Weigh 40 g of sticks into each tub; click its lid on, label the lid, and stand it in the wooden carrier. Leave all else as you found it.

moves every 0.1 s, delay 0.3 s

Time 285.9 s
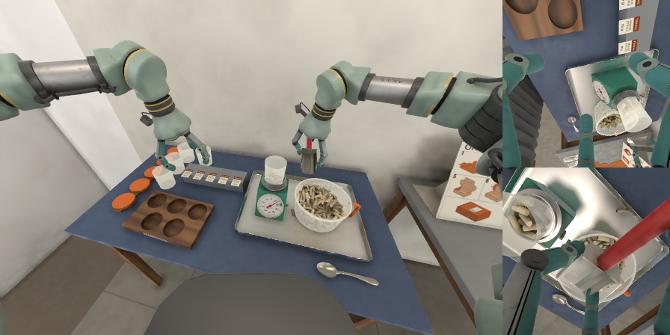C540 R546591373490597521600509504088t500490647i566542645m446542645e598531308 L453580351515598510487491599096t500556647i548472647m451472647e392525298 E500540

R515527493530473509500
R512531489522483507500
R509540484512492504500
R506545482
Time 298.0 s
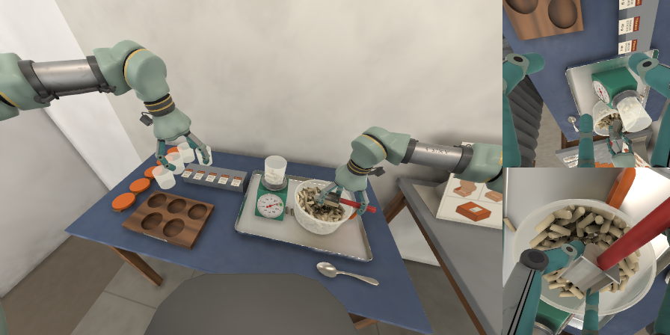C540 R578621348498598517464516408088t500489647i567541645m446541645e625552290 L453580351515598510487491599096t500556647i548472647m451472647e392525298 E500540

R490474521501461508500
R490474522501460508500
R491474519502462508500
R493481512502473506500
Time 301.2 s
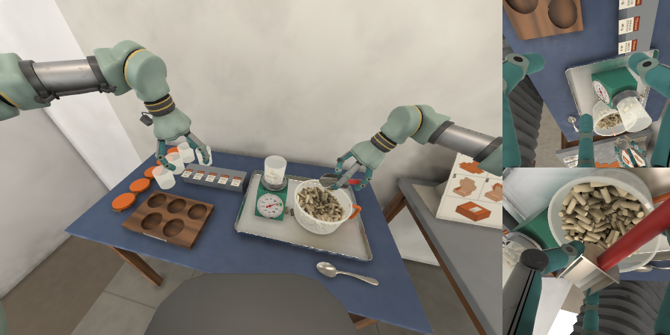C540 R576606357457590507526520405088t500489647i567541645m446541645e627553287 L453580351515598510487491599096t500556647i548472647m451472647e392525298 E500540

hold
hold
hold
hold
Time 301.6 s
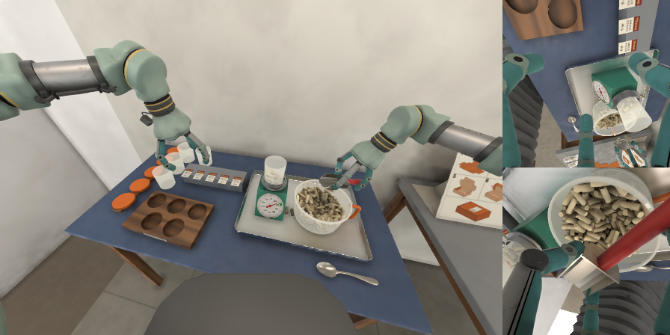C540 R576606357457590507526520405088t500489647i567541645m446541645e627553287 L453580351515598510487491599096t500556647i548472647m451472647e392525298 E500540

hold
hold
hold
hold
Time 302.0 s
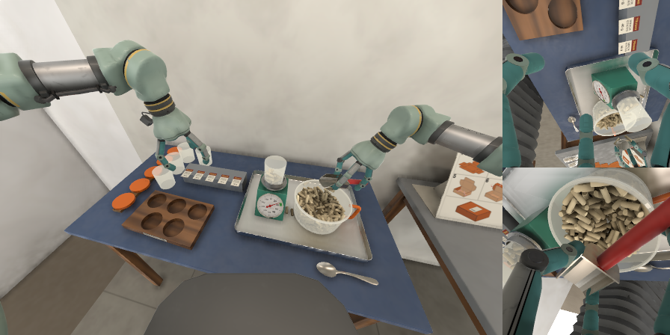C540 R576606357457590507526520405088t500489647i567541645m446541645e627553287 L453580351515598510487491599096t500556647i548472647m451472647e392525298 E500540

hold
hold
hold
hold
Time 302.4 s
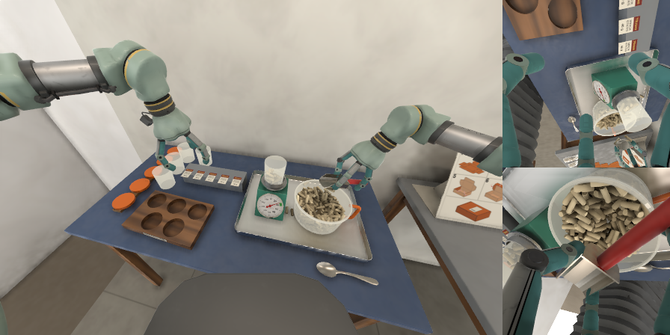C540 R576606357457590507526520405088t500489647i567541645m446541645e627553287 L453580351515598510487491599096t500556647i548472647m451472647e392525298 E500540

hold
hold
hold
hold
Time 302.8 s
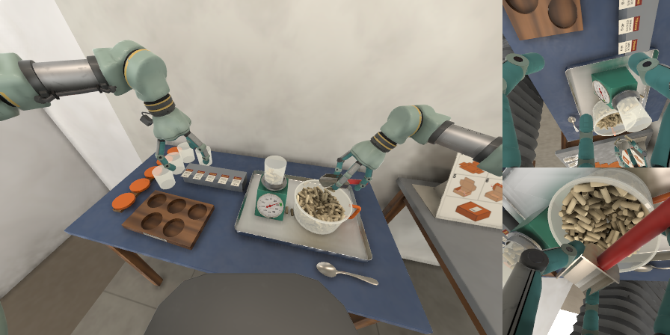C540 R576606357457590507526520405088t500489647i567541645m446541645e627553287 L453580351515598510487491599096t500556647i548472647m451472647e392525298 E500540

hold
hold
hold
hold
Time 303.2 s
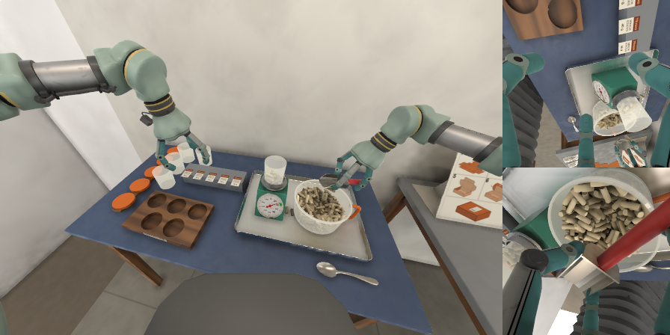C540 R576606357457590507526520405088t500489647i567541645m446541645e627553287 L453580351515598510487491599096t500556647i548472647m451472647e392525298 E500540

R499498498500501498500
R500498495498505493500
R502497491496509487500
R504497487495515481500
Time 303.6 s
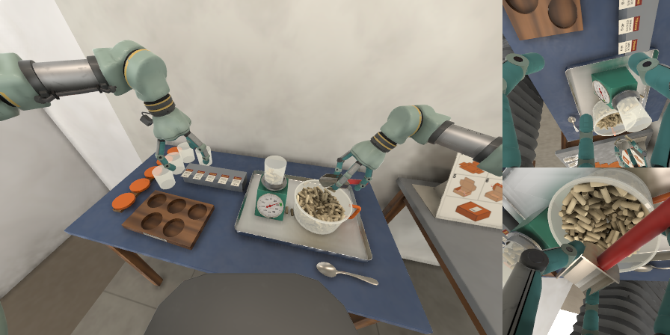C540 R576606357457590507526520405088t500489647i567541645m446541645e627553287 L453580351515598510487491599096t500556647i548472647m451472647e392525298 E500540

R505497484494519476500
R505497482493521473500
R505497482492522471500
R506497482492522471500
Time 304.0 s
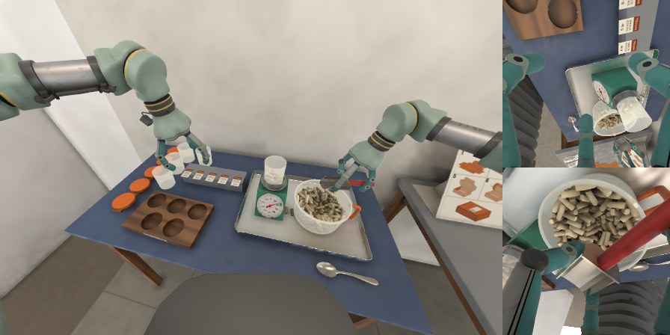C540 R577606354472596507517512402088t500489647i567541645m446541645e627550287 L453580351515598510487491599096t500556647i548472647m451472647e392525298 E500540

R506498483492522471500
R506498483492522472500
R506498483493522472500
R506498483493522472500
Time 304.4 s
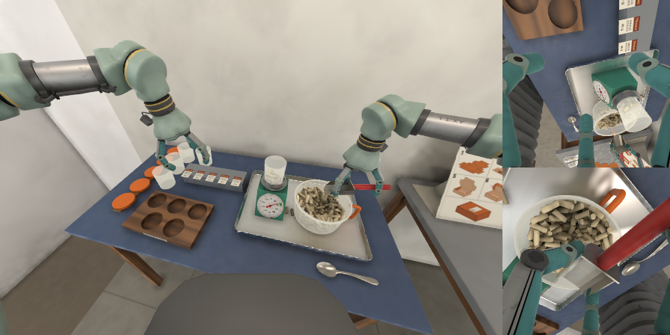C540 R580606348506600501494501400088t500489647i567541645m446541645e622543292 L453580352515598510487491599096t500556647i548472647m451472647e392525298 E500540

R507498483493521472500
R506498485493519475500
R505502488494516479500
R498516496496510486500
